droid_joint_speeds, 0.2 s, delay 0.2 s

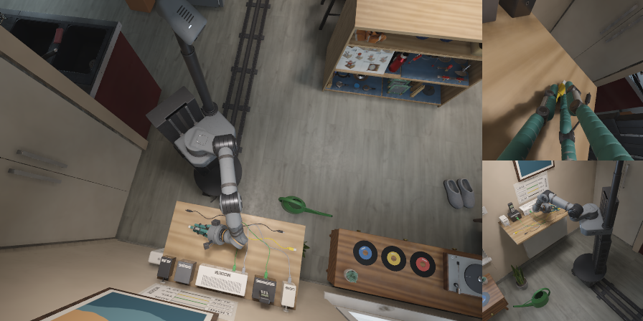R joints -29 63 70 77 148 -89 84, 359 -319 21, -69 -53 -50, -40 -31 87, 18. Torso joints 855. Base. Camera 567 -62 1368, -23 13 -96, 66 75 -6

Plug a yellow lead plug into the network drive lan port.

[-0.15, 0.13, -0.24, 0.24, -0.17, 0.09, -0.08, 1.00, 0.000, 0.000, 0.000, 0.00]
